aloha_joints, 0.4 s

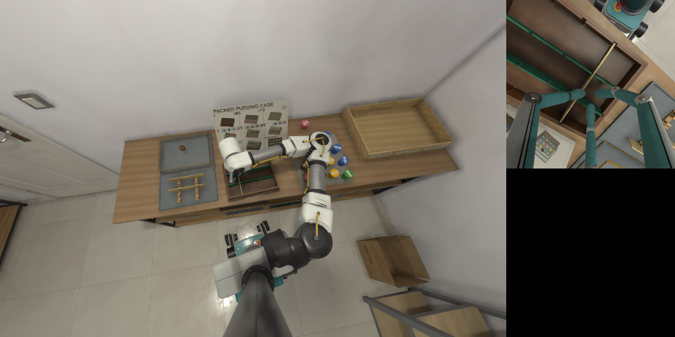R joints 88 36 -81 130 88 -96 5, 454 -43 88, 1 2 -100, 3 100 2, 21, tips 0 -18 199, 14 8 199, -14 9 199. Torso joints 300. Base. Camera 99 -26 981, 37 -12 -92, -32 -95 0
[1.528, 0.629, -1.411, 2.268, 1.542, -1.683, 0.092, 0.12, 0.000, -0.018, 0.199, 0.014, 0.008, 0.199, -0.014, 0.009, 0.199, 0.300, 0.000, 0.000, 0.000]

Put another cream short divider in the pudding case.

[1.559, 0.437, -1.416, 2.141, 1.558, -1.711, -0.186, 0.12, 0.000, -0.017, 0.200, 0.015, 0.009, 0.199, -0.015, 0.008, 0.199, 0.300, 0.000, 0.000, 0.000]
